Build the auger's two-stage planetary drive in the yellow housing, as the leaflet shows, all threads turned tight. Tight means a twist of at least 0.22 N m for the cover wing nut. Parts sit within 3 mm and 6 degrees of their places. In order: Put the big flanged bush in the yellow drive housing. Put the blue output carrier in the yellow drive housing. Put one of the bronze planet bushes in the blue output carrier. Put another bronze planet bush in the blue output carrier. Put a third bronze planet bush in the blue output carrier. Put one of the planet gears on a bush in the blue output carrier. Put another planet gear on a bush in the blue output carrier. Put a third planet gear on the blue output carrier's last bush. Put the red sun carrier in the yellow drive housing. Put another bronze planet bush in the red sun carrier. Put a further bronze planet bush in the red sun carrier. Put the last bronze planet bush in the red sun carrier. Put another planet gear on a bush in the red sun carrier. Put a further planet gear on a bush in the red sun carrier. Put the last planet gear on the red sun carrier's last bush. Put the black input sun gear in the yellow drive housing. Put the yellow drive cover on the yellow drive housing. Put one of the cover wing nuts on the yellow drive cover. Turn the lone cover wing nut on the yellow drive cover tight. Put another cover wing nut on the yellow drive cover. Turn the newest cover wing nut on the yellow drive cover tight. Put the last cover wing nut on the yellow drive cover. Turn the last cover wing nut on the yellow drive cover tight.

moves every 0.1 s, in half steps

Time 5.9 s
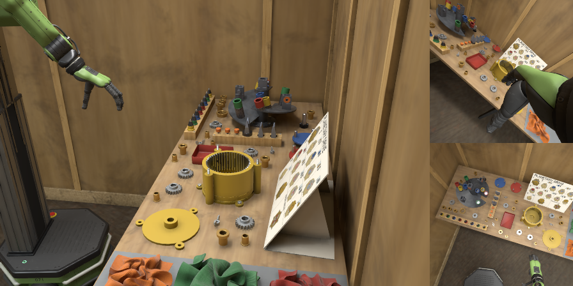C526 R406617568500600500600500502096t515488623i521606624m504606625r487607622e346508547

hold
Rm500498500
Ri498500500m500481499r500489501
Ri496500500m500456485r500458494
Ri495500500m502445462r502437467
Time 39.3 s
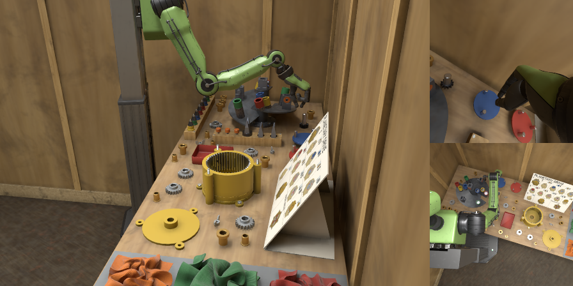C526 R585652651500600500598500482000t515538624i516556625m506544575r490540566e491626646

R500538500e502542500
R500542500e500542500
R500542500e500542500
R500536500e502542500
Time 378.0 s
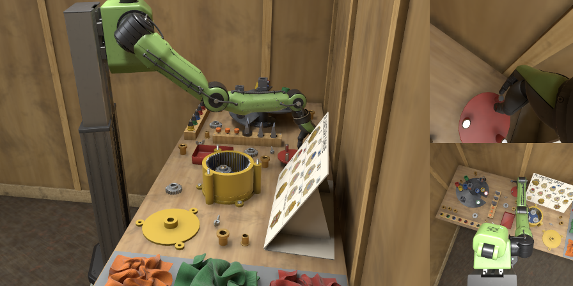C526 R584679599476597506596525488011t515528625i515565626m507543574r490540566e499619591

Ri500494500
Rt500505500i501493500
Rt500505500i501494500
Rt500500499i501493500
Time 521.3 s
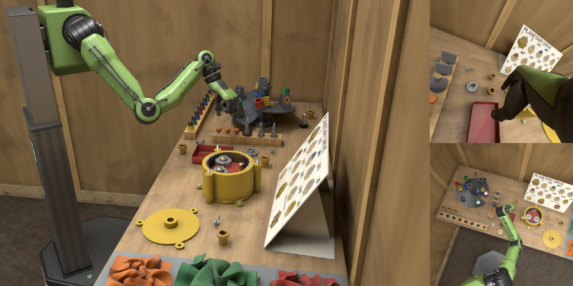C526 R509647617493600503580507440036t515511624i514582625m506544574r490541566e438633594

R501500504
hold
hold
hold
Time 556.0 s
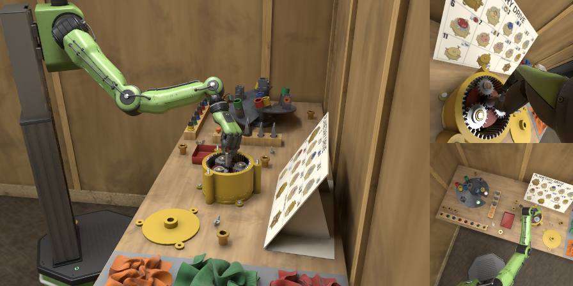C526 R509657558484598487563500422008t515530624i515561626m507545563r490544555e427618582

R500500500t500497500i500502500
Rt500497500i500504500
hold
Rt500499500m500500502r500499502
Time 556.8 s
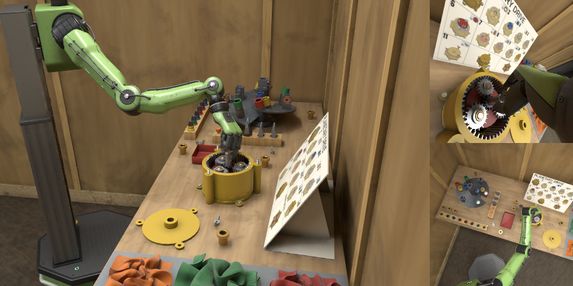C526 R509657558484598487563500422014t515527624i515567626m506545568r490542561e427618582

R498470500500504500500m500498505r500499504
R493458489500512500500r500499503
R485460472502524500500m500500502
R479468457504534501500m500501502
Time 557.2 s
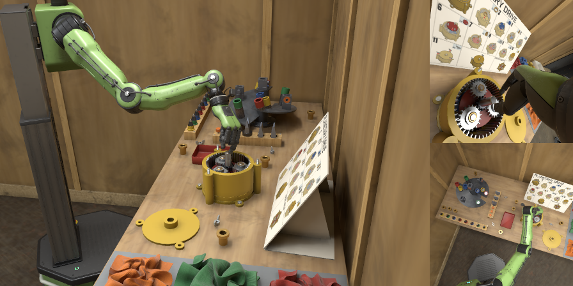C526 R508650555482598489555501417013t515527624i515567626m506543573r490541565e429615580

R474474450504538501500
R470480452502536502500
R469488456502534502500
R472500464500530500500
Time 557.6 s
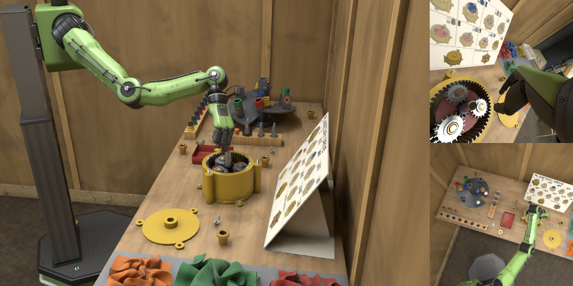C526 R502646545479598496531503405014t515527624i515567626m506543574r490541565e431610577

R481506473500522500500
R488508484500512500500
hold
R496500499
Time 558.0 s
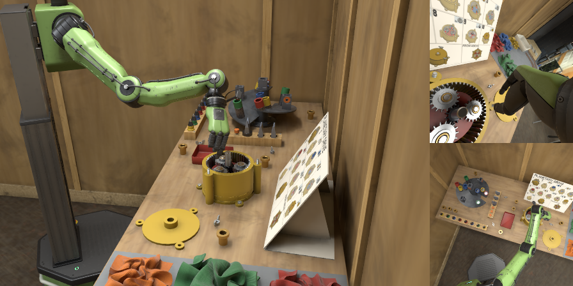C526 R500648541480598499521503402014t515527624i515567626m506543574r490541565e431609576

R498498500500500500500
hold
hold
R500500502 B500500495
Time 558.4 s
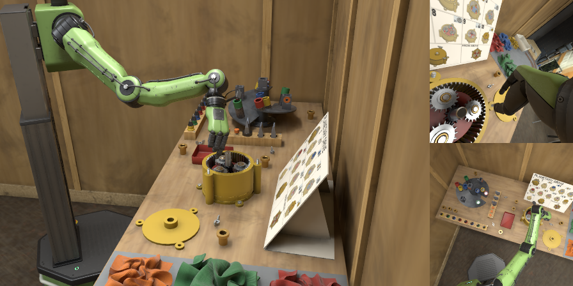C526 R500647541479598499521503402014t515527624i515567626m506543574r490541565e431609576

B500500481
R498500500 B500500463
R497500496 B500500452
B500500454
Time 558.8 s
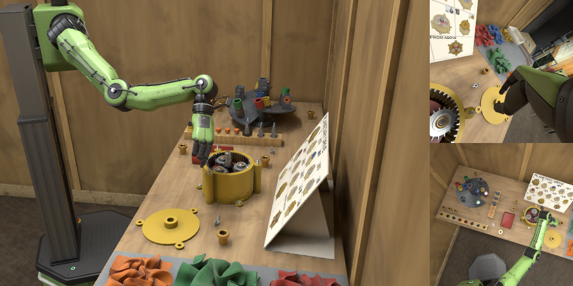C526 R486647525479598501510503401014t515527624i515567626m506543574r490541565e423609568

R500500500500500500500 B500500468
hold
R503498506
hold
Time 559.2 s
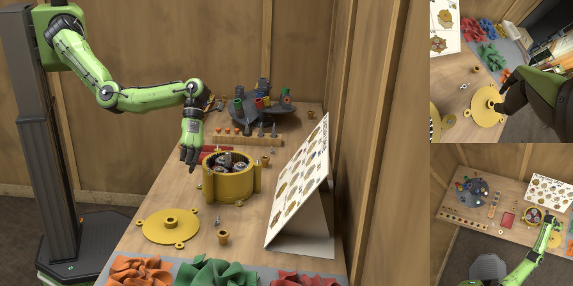C526 R481647519479598502506503400014t515527624i515567626m506543574r490541565e418609564

hold
hold
hold
hold
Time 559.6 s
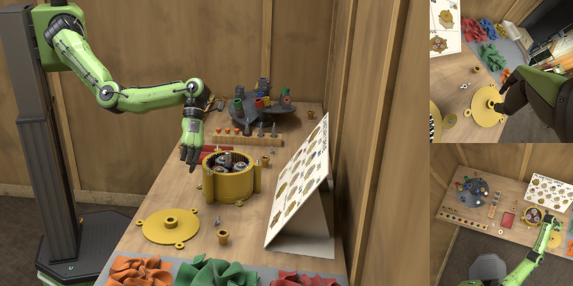C526 R481647520479598502506503400014t515527624i515567626m506543574r490541565e418609564

R491514491500508500500t500499500i499501500
R480530479500516500500t500491500i499509500
R466550467500524500500t501486500i500514500
R453564458498530500500t500488500
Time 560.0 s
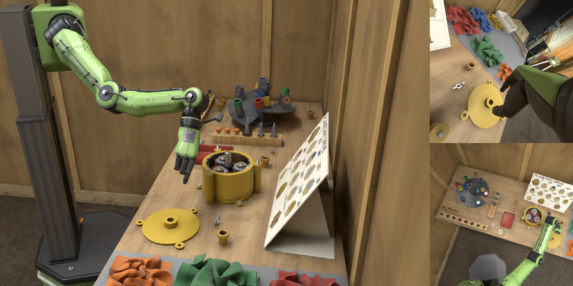C526 R476655515479598504493503400029t515517625i515578626m506544574r490541565e418609564

R445570457496534501500
R443564460496534501500t500498500
R451548470496526501500
R466532480496518499500
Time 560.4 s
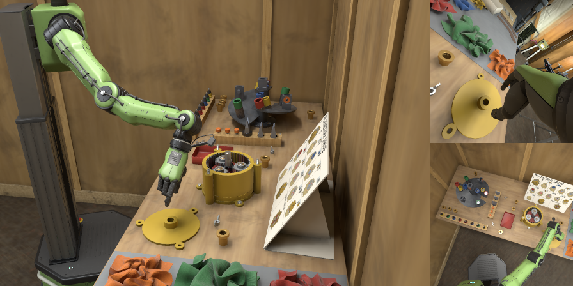C526 R466667507480598506472500404034t515513625i515581626m506544574r490541565e417609563

R483516490
R494504497
hold
hold
hold
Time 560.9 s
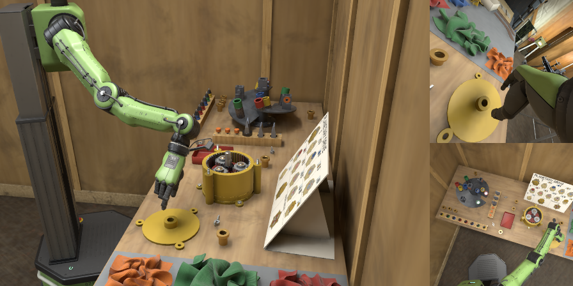C526 R464669506480598506470500405034t515513625i515581626m506544574r490541565e416609563

R500518500500494500500
R502538500500486500500
R502554502500480500500
R502558500500476500500
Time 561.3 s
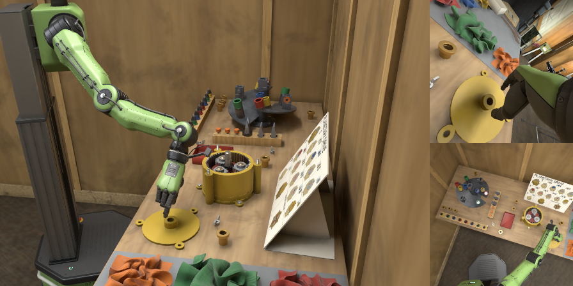C526 R465677506480598504480500402034t515513625i515581626m506544574r490541565e415612564

R500548500500478500500
R500536500500484500500
R500526502500488500500
R500522502500490500500
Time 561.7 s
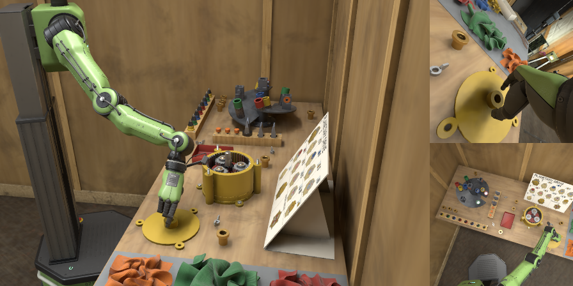C526 R464684506479598502492500400034t515513625i515581626m506544574r490541565e414615565

R502518500500490500500
R502516500500490500500
R500510500
hold
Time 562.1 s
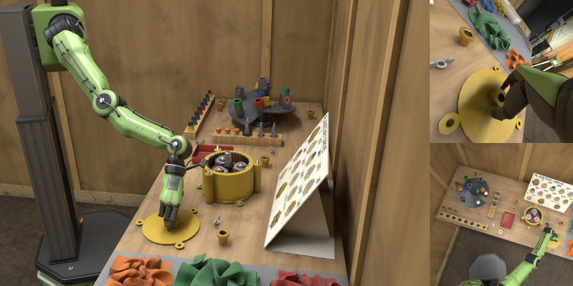C526 R465687506479598501497500400034t515513625i515581626m506544574r490541565e413616566

hold
R500500500t500505500i500496500
Rt500506500i500495500
Ri500495500
Rt500504500i500494500
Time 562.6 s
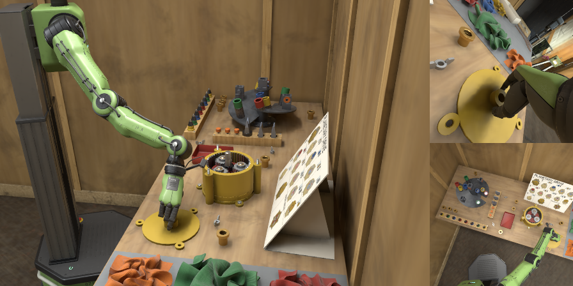C526 R465687506479598501497500400027t515518625i515576626m506544574r490541565e413616566

Rt500504500i500494500
Rt500504500i500493500
Rt500501500i500498500
Rt500510498i501488497m500500499r500500499
Rt502521495i503477494m500500497r500500497
Rt502529491i504470489
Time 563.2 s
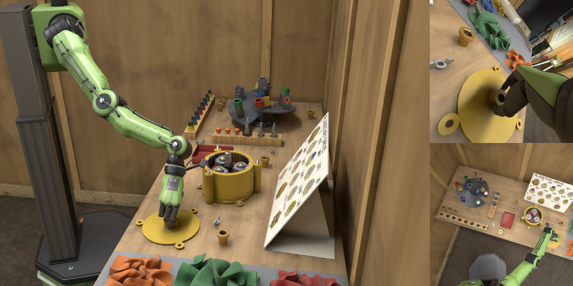C526 R465687506479598501497500400021t515521624i515572626m506544572r490541564e413616566

R500498502i504471490m500500497r500500497
R500490502500504500500t503529491i504470489m500500497r500500497
R500478500500510500500i504470490m500500497
R502462498500514500500m500500497r500501497
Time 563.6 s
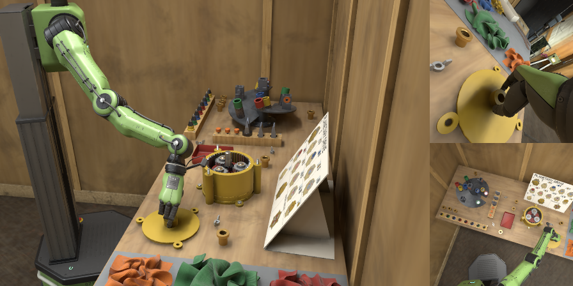C526 R464686506479598502493500400021t516522624i516571626m506544568r490541560e413616566

R506448501500516500500
R514432504500514500500m500500497r500501497
R521424507
R525420509m500500497r500501498
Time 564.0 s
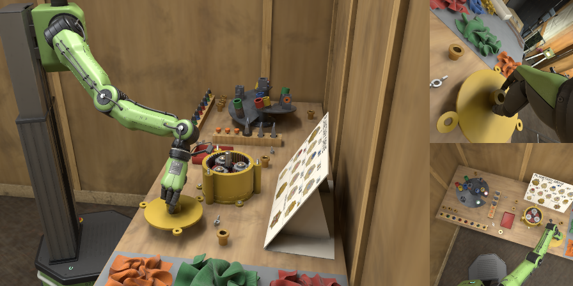C526 R468672507479598503485500401021t516522624i516571626m506544565r490542557e415612564

R525422513500498500500
R524420515500496500500
R522420515500494500500m500501499r500501499
R518420516500494500500
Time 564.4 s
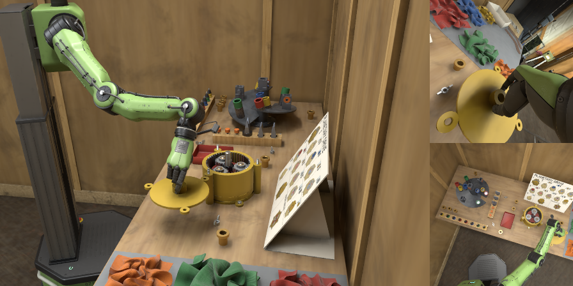C526 R473656509479598503488500401021t516522624i516571626m506544563r490543556e416609562

R518422520500494500500
R521436525500488500500
R524454529500480500500
R528474532500476500500
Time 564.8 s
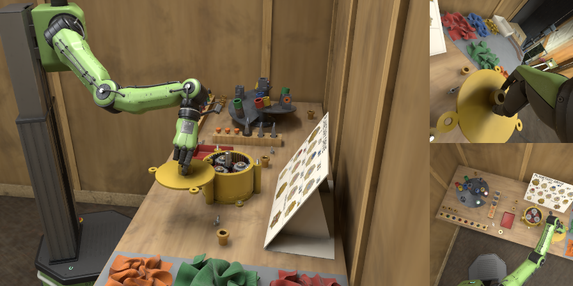C526 R478645515479598500499500400021t516522624i516571626m506545563r490543555e417607561

R530490532500474500500
R532496532500472500500
R532496532500472500500
R530494534500474500500
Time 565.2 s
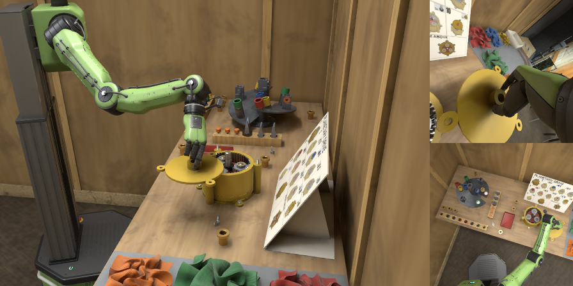C526 R484645521479598496519500402021t516522624i516571626m506545563r490543555e417609563

R532494536500474500500
R531490538500474498500
R529482540500474498500
R525478540500478500500
